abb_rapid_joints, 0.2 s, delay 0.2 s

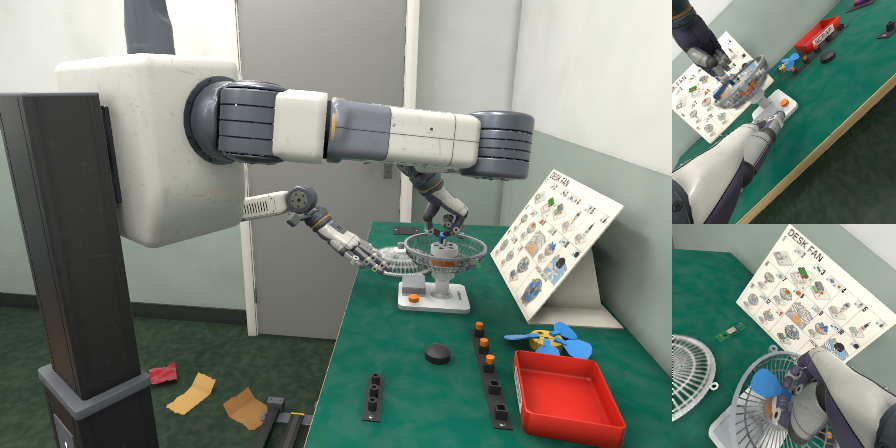R joints 82 47 -95 102 50 -81 105, 594 -238 1016, 0 14 -99, 74 -66 -10, 2, tips 18 34 107, 19 56 108, 6 45 63, -10 43 56, -22 42 51. L joints 33 20 -55 99 49 -60 -15, 475 -44 907, 3 -8 -100, -37 93 -9, 29, tips 56 -104 74, 26 -141 100, 4 -153 102, -18 -145 97, -40 -122 85. Torso joints 812. Base. Camera -334 -716 1356, 72 63 -29, 65 -76 -1
T_ROB_R: MoveAbsJ [81.5,46.6,-95.0,101.8,49.6,-81.2,105.4], vmax, fine, tool0;
T_ROB_R: g_MoveTo 2.2;
T_ROB_R: Set_thumb [17.6,33.8,106.7];
T_ROB_R: Set_index [18.5,56.5,107.7];
T_ROB_R: Set_middle [6.3,45.5,62.9];
T_ROB_R: Set_ring [-10.0,43.4,55.5];
T_ROB_R: Set_little [-22.0,42.0,50.9];
T_ROB_L: MoveAbsJ [32.7,20.5,-54.6,98.8,48.6,-60.2,-14.7], vmax, fine, tool0;
T_ROB_L: g_MoveTo 28.6;
T_ROB_L: Set_thumb [55.9,-103.6,74.5];
T_ROB_L: Set_index [26.2,-141.1,100.1];
T_ROB_L: Set_middle [4.2,-153.4,102.1];
T_ROB_L: Set_ring [-17.8,-145.0,97.1];
T_ROB_L: Set_little [-39.5,-122.5,85.0];
Set_torso [812.0];
Set_base [0.0,0.0,0.0];

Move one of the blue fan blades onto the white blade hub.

T_ROB_R: MoveAbsJ [80.6,46.3,-95.2,101.3,48.7,-80.6,105.7], vmax, fine, tool0;
T_ROB_R: g_MoveTo 0.0;
T_ROB_R: Set_thumb [18.5,41.8,102.5];
T_ROB_R: Set_index [19.6,49.5,103.7];
T_ROB_R: Set_middle [6.3,44.7,63.7];
T_ROB_R: Set_ring [-10.1,43.7,55.3];
T_ROB_R: Set_little [-21.4,41.2,51.6];
T_ROB_L: g_MoveTo 28.9;
T_ROB_L: Set_thumb [56.0,-103.6,74.5];
T_ROB_L: Set_index [26.4,-143.6,96.3];
T_ROB_L: Set_middle [4.3,-153.5,102.0];
T_ROB_L: Set_ring [-17.7,-145.0,97.1];
T_ROB_L: Set_little [-39.8,-123.3,85.3];
